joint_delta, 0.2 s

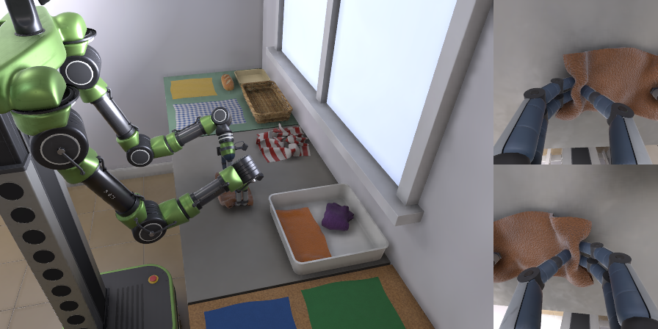R joints -12 18 93 46 -97 112, 550 -23 40, -1 11 -99, 4 -99 -11, 8, tips 0 -15 146, 12 12 147, -12 7 148. L joints 1 14 99 48 -104 107, 543 137 40, 0 -10 -99, 4 -99 10, 7, tips 0 15 146, 12 -9 148, -12 -8 148. Torso joints 552. Base. Camera 343 -1030 975, 18 78 -60, 97 -23 -1

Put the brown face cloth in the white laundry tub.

R501508521503478521492t500507497i500494498m500494497 L502510521507478523493t500497500i500500498m500508499 B500500500
